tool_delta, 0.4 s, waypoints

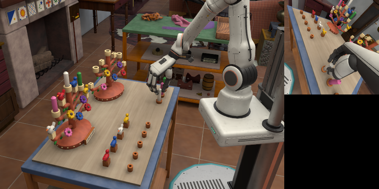R 120 783 1338, 0 100 -1, -92 0 -39, 21, tips 22 48 176, 34 90 177, 9 89 177, -14 57 92, -30 56 83. Base. Camera 879, 1 52 85, 100 -3 0

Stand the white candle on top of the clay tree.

R500500504500500500492t500503501i500493501m500493501r500500501l500500502 B500500500
